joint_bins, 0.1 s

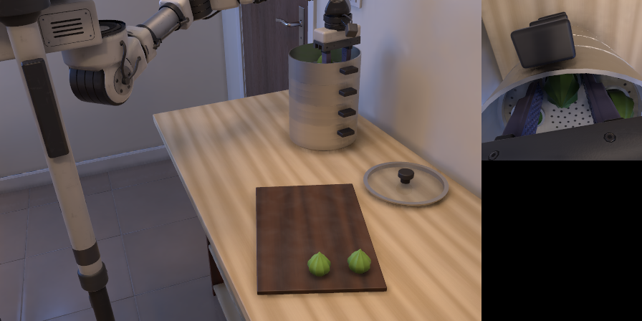R joints -40 105 89 81 75 93 48, 823 -13 203, 0 0 -100, -100 -1 0, 46. Torso joints 667. Base. Camera 94 -1033 644, 35 80 -48, 90 -43 -6

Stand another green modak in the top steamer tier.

128 128 128 128 128 128 128 120 128 128 128 128
